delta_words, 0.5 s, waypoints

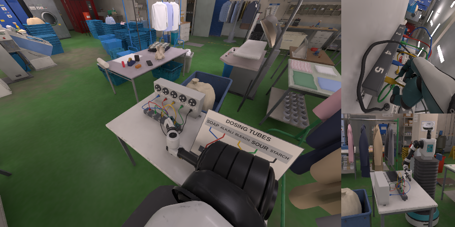R 33 624 554, 53 37 76, -80 -6 59, 14, tips 17 26 106, 17 68 108, 6 44 77, -10 40 66, -22 39 59. Base. Head -49 44. Camera 1515, 0 70 72, 100 0 0

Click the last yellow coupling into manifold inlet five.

R left 18 up 41 near 27 tipaway 0t500499500i501500500m500500497r500500500l501501500 B500500500
